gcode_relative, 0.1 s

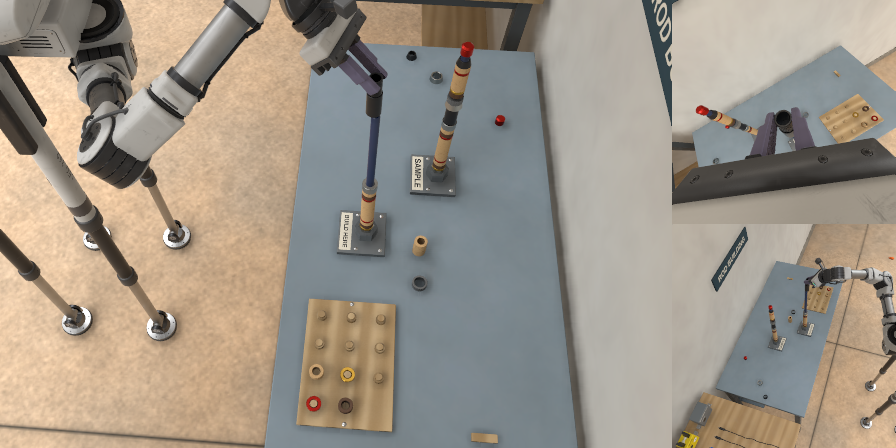R 759 -194 508, 68 -28 -67, -39 -92 -1, 21. Base. Camera 715 -889 1267, -1 49 -87, 100 3 0

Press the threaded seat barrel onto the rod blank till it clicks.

G91 G1 X0.5 Y0.6 Z-3.4 A0.0 B0.0 C0.0 S0.0
